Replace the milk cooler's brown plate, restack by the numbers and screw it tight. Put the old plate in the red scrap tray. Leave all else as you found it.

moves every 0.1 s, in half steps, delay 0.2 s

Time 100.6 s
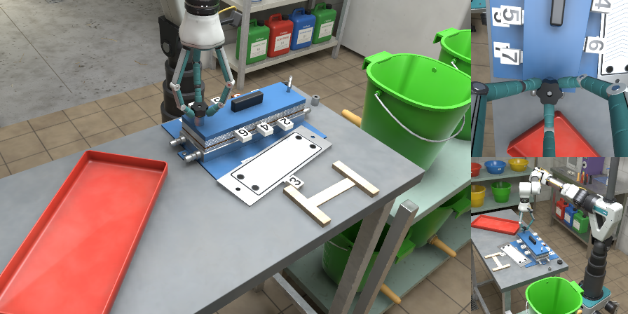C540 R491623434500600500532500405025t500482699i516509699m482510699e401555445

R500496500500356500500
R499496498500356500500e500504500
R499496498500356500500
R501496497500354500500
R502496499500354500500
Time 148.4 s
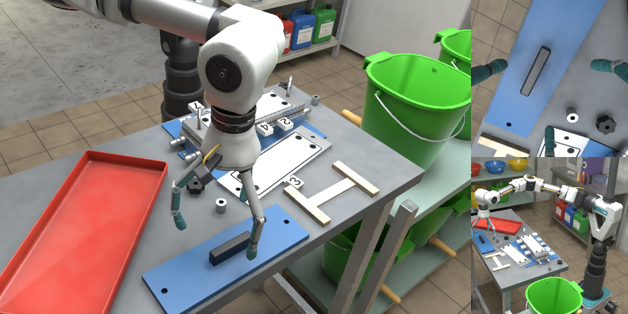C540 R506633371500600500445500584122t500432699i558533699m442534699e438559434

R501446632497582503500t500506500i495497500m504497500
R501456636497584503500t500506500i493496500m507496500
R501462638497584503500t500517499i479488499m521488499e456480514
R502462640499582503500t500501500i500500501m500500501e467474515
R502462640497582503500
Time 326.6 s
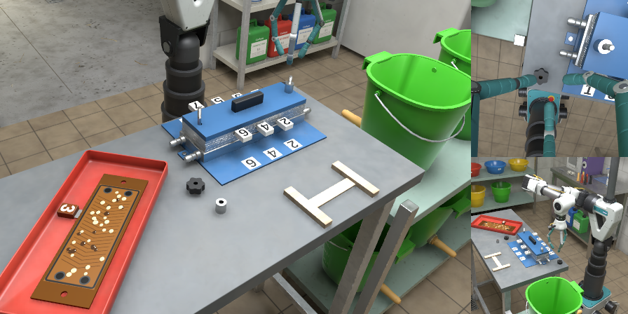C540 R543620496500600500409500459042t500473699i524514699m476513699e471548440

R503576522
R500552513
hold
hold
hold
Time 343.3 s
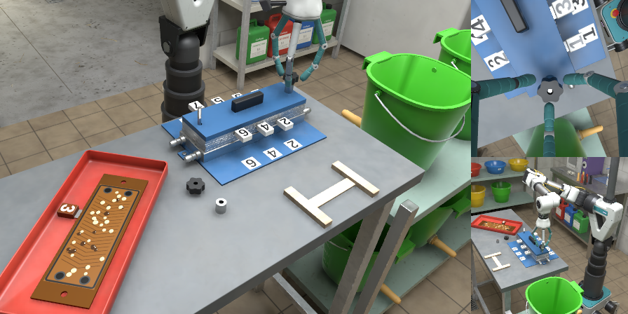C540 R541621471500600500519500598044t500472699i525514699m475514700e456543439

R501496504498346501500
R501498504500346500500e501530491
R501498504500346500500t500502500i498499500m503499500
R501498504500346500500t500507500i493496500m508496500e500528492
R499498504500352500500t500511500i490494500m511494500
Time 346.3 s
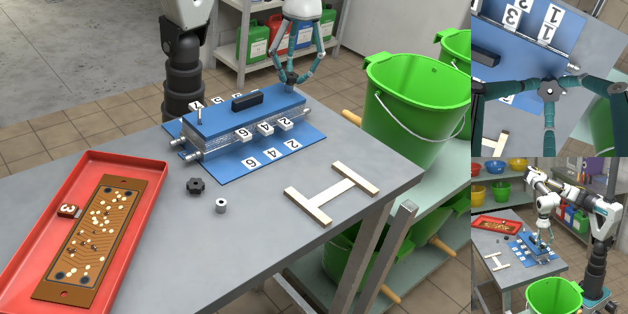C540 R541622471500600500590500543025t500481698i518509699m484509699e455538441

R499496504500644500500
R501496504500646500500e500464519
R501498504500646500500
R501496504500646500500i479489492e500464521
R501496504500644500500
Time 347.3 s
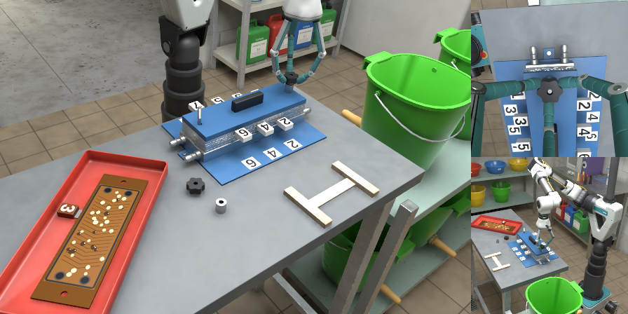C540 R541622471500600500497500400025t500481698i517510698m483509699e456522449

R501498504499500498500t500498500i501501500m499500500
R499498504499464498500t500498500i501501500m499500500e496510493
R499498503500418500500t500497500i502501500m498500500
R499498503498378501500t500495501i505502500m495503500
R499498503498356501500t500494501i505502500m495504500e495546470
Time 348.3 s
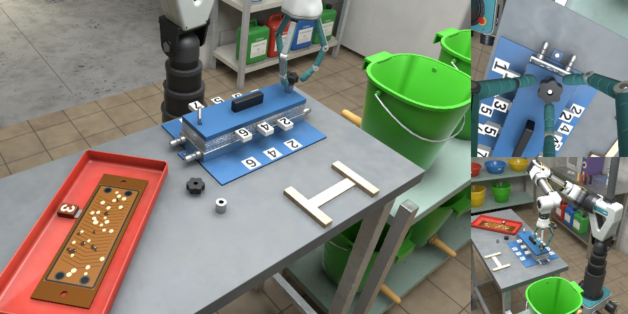C540 R541621472500600500561500421044t500472699i524514699m475514700e456529445

R501498502500344500500e498538482
R501498502500344500500
R501498502500344500500e497534484
R501498502500344500500
R501498504500344500500e500530487
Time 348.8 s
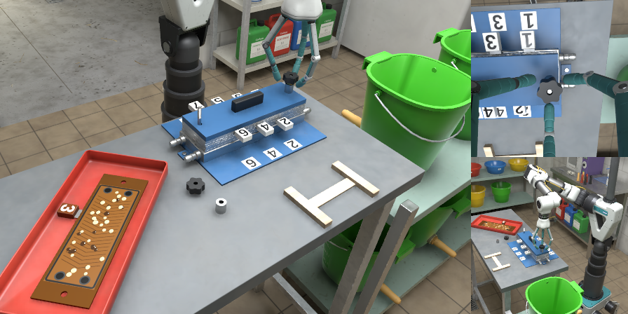C540 R541622471500600500598500519044t500472699i524514700m475514700e455536441

R501498502498344501500
R503498501499344498500e498532488
R501498502500344500500
R501498504500344500500e501532489
R501498504500344500500
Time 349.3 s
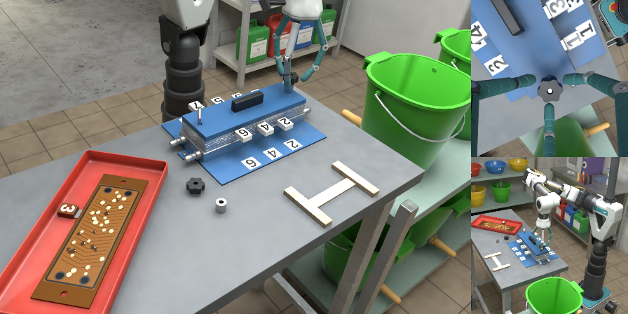C540 R541621471500600500527500596044t500472699i524514700m475514700e456543439

R501498504499344498500e500528492
R499498504499344498500
R499498504500344500500e500528492
R501496504500344500500t500504501i495497500m505498500
R501498504498344501500t500510501i490494500m510495500e500526494
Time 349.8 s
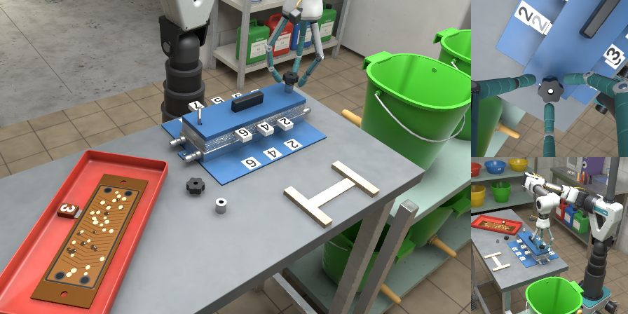C540 R541622471500600500426500568044t500472699i524514700m475514700e456549437

R501498504499370498500t500511500i489494500m511494500
R499500504500416500500t500502500i499499500m501499500
Rt500503498i493496497m506497497
Rt500508496i487491494m514494494
Rt500511496i484490493m515492494
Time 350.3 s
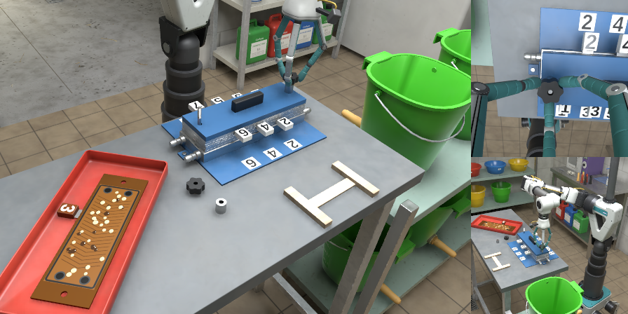C540 R541622471500600500403500477029t500480700i518511701m481510700e457554436

R501496504
R501496504500508500500
R501496504500546500500e496492501
R501496502500590500500
R501496502497624499500e489478504
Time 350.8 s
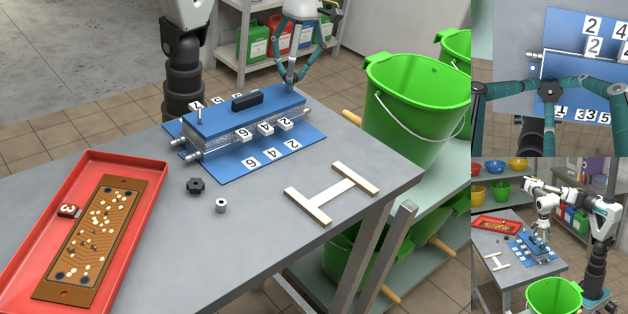C540 R541622471500600501403500474026t500482698i517510699m483510698e457554436

R501496502498640501500
R501496502498644501500e491476505
R501496502500646500500i484492494m512491495
R499496503500646500500e489476505
R499496503500646500500i482492493m513490495
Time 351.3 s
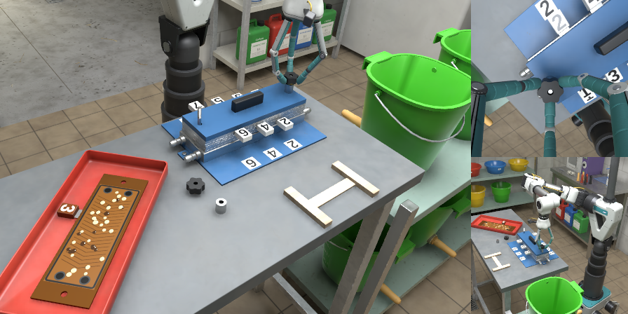C540 R541622471500600500418500557026t500482698i518510699m483511698e457550436

R499496503500646500500i483493494m512491496e490472507
R499496503500646500500t500509497
R499496503500646500500
R499496503500646500500e495472510
R499496504500646500500
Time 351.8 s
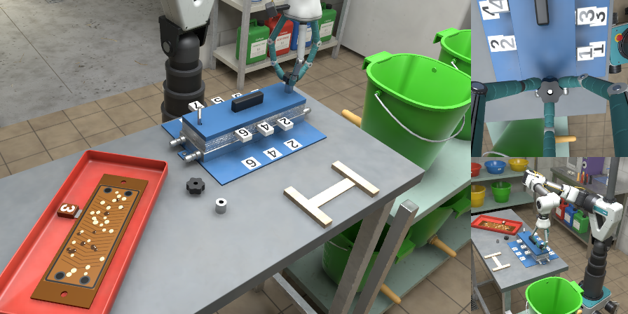C540 R541622471500600500507500600026t500481698i517510699m483510698e456544438

R499496504500646500500
R499496504500646500500e497474511
R501496504500646500500
R501496504500646500500e498470513
R501496504500646500500
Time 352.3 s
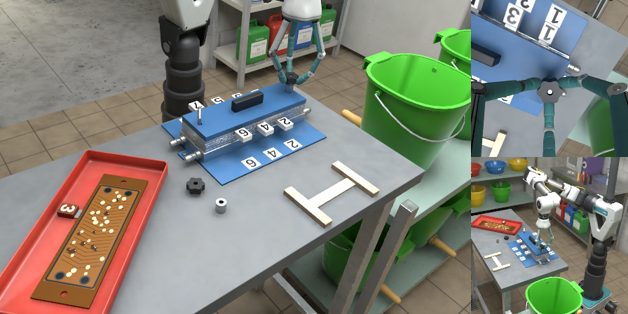C540 R541622471500600500589500545026t500481698i517510699m483509699e455539440

R499496504500648500500e498468515
R501496504500648500500
R501496504500646500500e500464519
R501496504500646500500
R501496504500646500500i485493495m514493495e498462521
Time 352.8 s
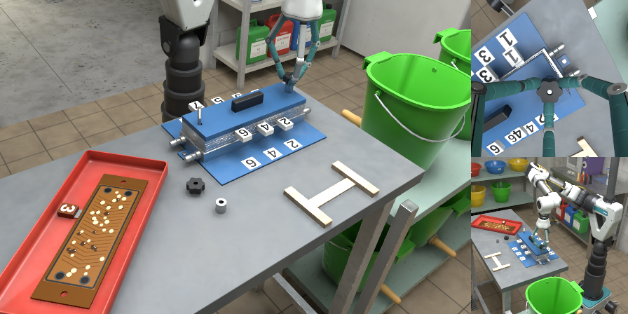C540 R541622471500600500584500446026t500481698i517510699m482509699e456532443

R501496504500646500500
R501496504500646500500e500460525
R501496504500638500500t500507498i489494496m511494496
R501496504500600500500t500502500i496498499m504498499
Rt500499500i501500500m499500500
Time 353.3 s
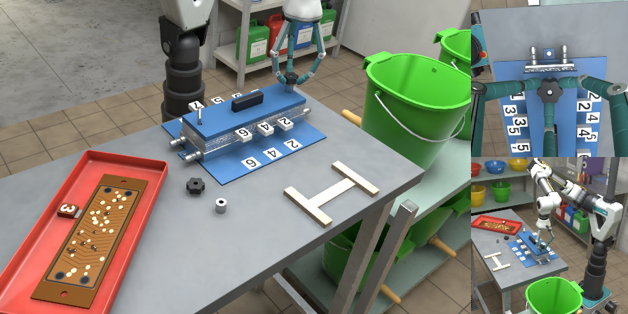C540 R541622471500600500497500400026t500481698i517510699m482510699e456524448

R501496504500514500500t500498500i501501500m499500500
R499496503500484500500t500498500i501501500m498500500
R499498503500440500500t500497500i501501500m498500500e493518485
R499498503500396500500t500494500i505503500m496502500
R499498503500366500500t500494501i506503500m496503500
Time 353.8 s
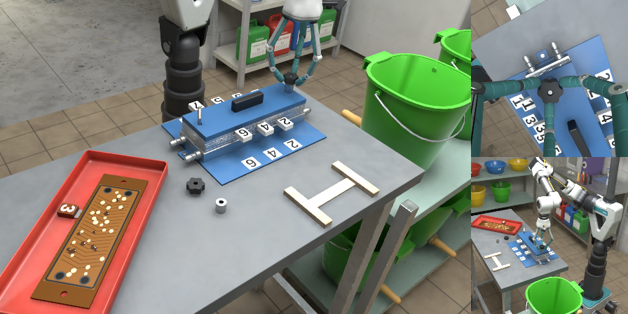C540 R541622471500600501471501404031t500479698i518511699m480511699e457521450

R499498503499352498500t500495501e494544473
R499498503499348498500
R499498503500346500500m499501500
R499498503500346500500t500499500e497544476
R498498501500346500500
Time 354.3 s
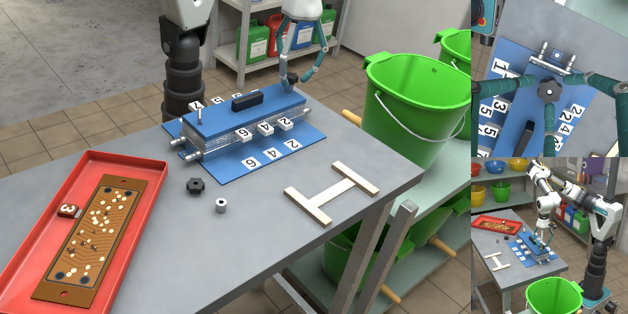C540 R541622471500600500560500420043t500472699i524514699m476514699e456528446

R498498501500346500500e497536482
R499498503500346500500
R501498502500346500500e497534484
R503498501500344500500
R501498502500344500500e498532486
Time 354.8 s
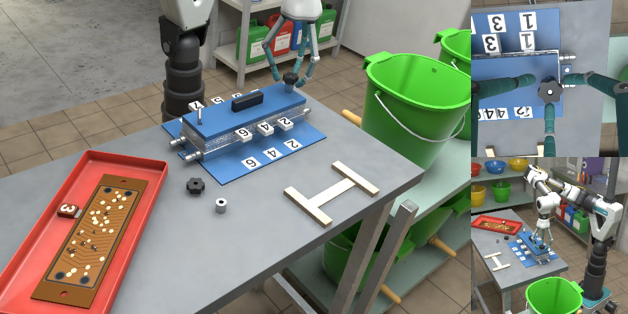C540 R541622471500600500599500517044t500471699i524514699m475515699e455536441

R501498504499346498500
R501498504499346498500e501530489
R501498502500346500500
R501498502498346501500e501526491
R501498504500346500500
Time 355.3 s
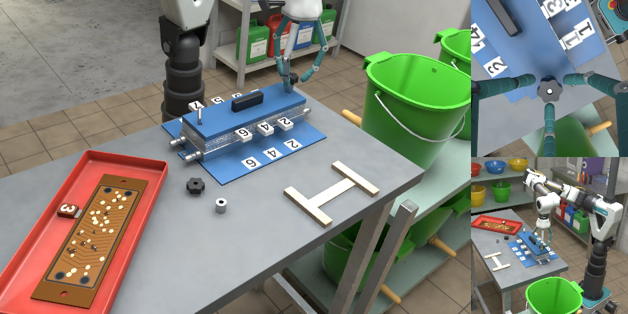C540 R541622471500600500530500595045t500471699i524514699m475515699e456543439

R501498504499346498500
R501498504500346500500e497528490
R501498504500346500500
R501498504500344500500t500502500i498499500m502499500
R502496506500344500500t500508500i493496500m506496500e502526493
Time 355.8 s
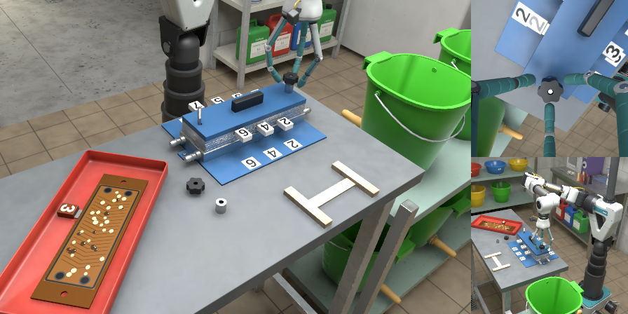C540 R541622471500600500429500571045t500471699i524514699m475515699e456548437

R499498504499354498500t500511500i490494500m510494500
R499496504499394498500t500511500i490494500m510494500
Rt500500499i498499499m501499499
R501498502t500503498i492494496m507497497
Rt500509496i486489493m515493494
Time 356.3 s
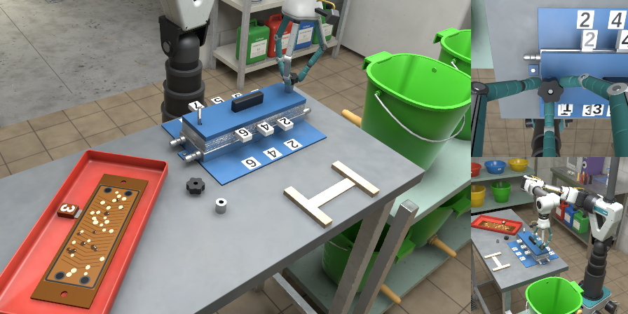C540 R541622471500600500402500482028t500481700i518512700m481510700e457553436

R501498504500498500500t500511497i485490494
Rt500512497i483490494m517491494
Rt500511497i484490495m516492495
Rt500510497
Ri484489494
hold
hold
R499500504
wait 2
R501498502500544500500t500513496i480488492m519490493e494490502
R501500502500590500500t500521493i470482487m529484488
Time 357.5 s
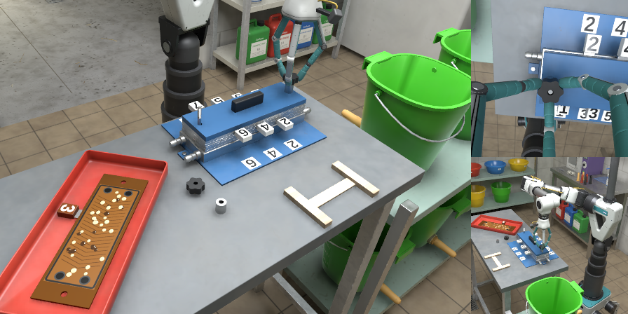C540 R541622471500600500403500477026t500482698i517511699m482509699e457554435

R501498502500624500500t500525490i465480483m534480484
R501498502500636500500t500520493i470483487m528484488e495484504
R499498503500640500500i470484487
R499498503500642500500m527483488e494476506
R499498503498642501500
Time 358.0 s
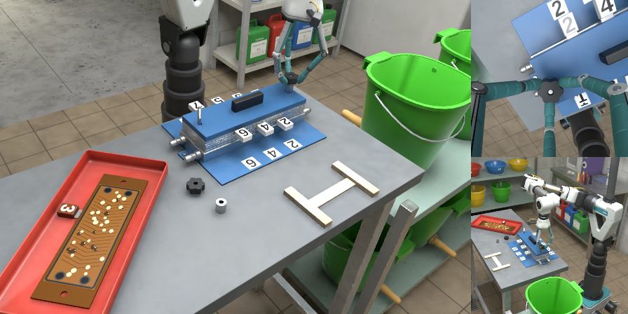C540 R541622471500600500409500542025t500483698i517510699m483510699e457551436

R499498503500642500500e492474507
R499498503500642500500
R499498504500644500500
R499498504500644500500e496478508
R499498504500642500500
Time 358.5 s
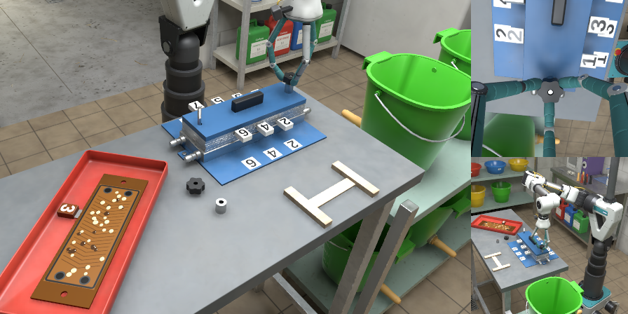C540 R541622471500600500487500599025t500483698i517511699m483509699e456546438

R499498504500642500500t500523491i466482484m532482485e495472510
R499498504500642500500t500522492i468483485m530483486
R499498504500642500500t500524491i466482484m532482485e497472511
R501498504500642500500t500520493i470485487m528484488
R501498504500642500500t500522492i469484486m530483486e500472513
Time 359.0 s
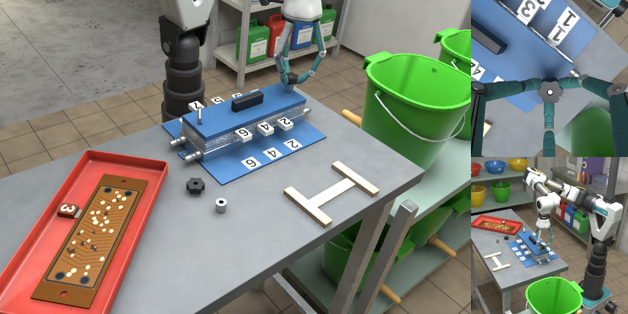C540 R541622471500600500577500564025t500482698i516510699m483509698e456541439

R501498504500642500500t500520493i471485487m528484487
R501498504500642500500t500522492i469483486m530483486e496470514
R501498504500644500500t500525490i465481483m534481483
R501498504500644500500t500522492i469484486m530483486e497468516
R501498504500642500500t500520493i470485487m528484488
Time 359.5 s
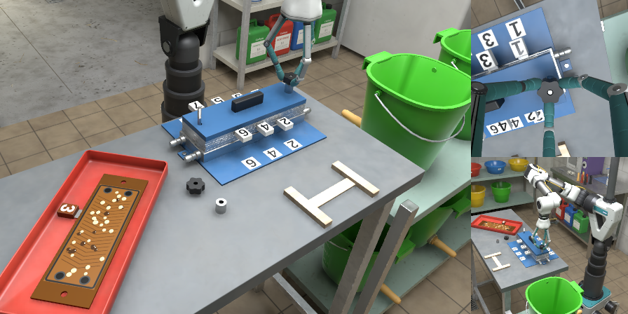C540 R541622471500600500595500469025t500482698i516510699m483509698e456534442

R501498504500642500500t500521492i468484486m530483486e500466519
R503498503500642500500t500520493i470485487m528484488
R503498503500644500500t500521492i468484486m530482486e501462523
R503498503500642500500t500525491i464482483m533480484
R503498503500642500500t500528489i460480480m537477481
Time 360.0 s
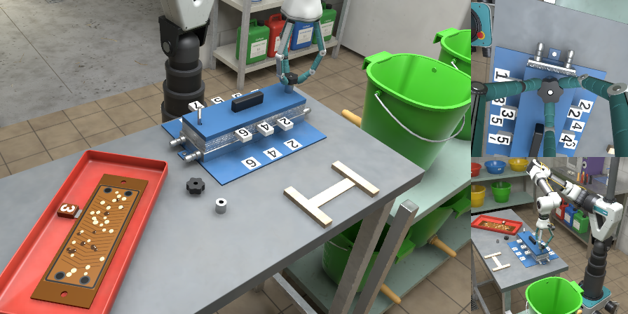C540 R541622471500600501525501403025t500483698i516510699m483510698e456527446

R503498501500636500500t500529488i458479479m539476479e503460529
R501498502498598501500
R501498502498556501500
hold
Ri457481478m537474479
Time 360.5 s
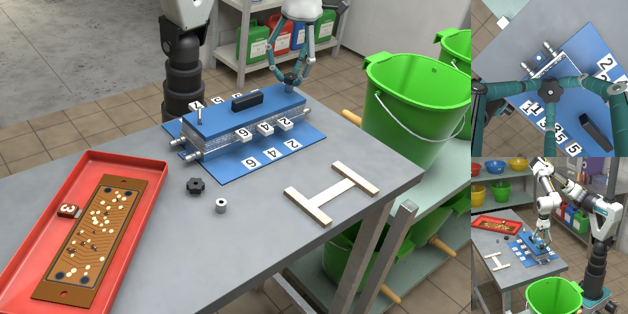C540 R541622472500600500441500419024t500483697i517510699m484511698e457519452

hold
hold
R501498502500498500500t500515495i477490492m520486492
R501498502500496500500t500501500i500500501m501500500
R501498502500492500500t500499500i501500500m499501500
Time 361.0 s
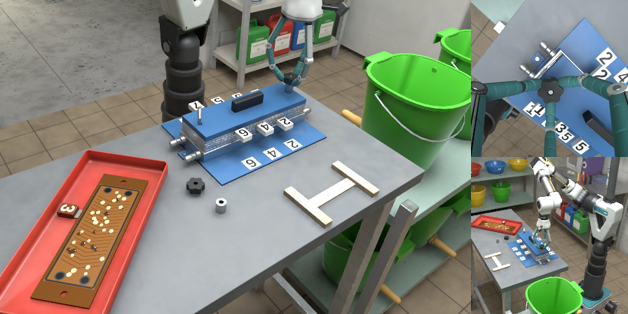C540 R541622472500600500437500422024t500483697i517510699m484511698e457518453

R501498502500490500500t500499500i501501500m499501500
R501498502500490500500t500498500i501501500m499501500
R501492502t500498500i502501500m499501500
R499466503500496500500t500493501i505503500m495502500
R497440499500492500500t500498501i499500500m499499500
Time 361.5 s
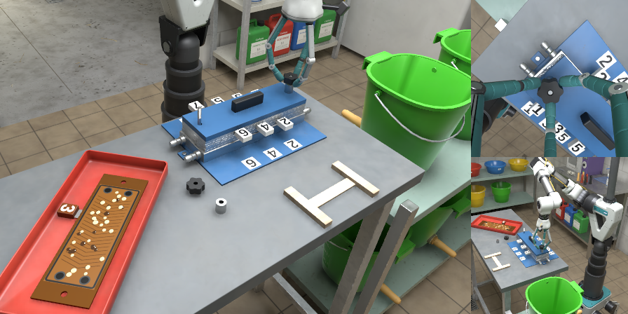C540 R541622471500600500441500419030t500480698i519511699m481513699e457518452

R487436477500466500500t500509498i484491495m514490496
R476450451500436500500t500525492i468481487m531481488
R463480423500406500500t500500501i501501501m499500501e441552458
R459502408500388500500e438562455
R455514403500380500500t500487505e438570455
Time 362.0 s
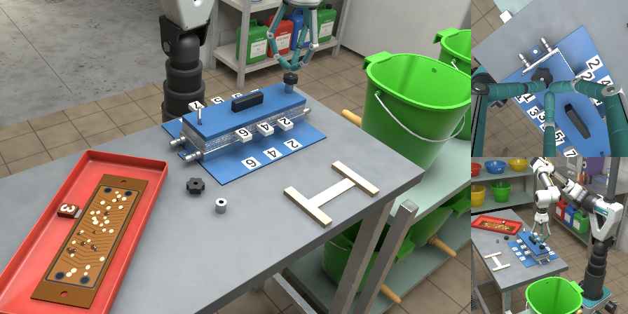C540 R539613467500600500461500408000t500492694i504501693m495501694e452519451

R454518401500376500500e441570460
R454520401498376501500e443568465
R454520401498376501500i501500500e447564471
R454520401498376501500e450560476
R454520401498374501500e452558479
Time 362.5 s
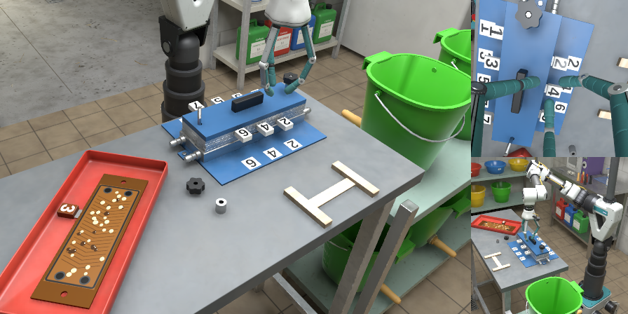C540 R530616446500600501543501410030t500478700i518511700m481511699e440532443

R454520401498374501500e455556483
R454520401498374501500e460548487
R454520401498374501500e463548489
R454520401498374501500e472544490
R454520401498374501500e472542492
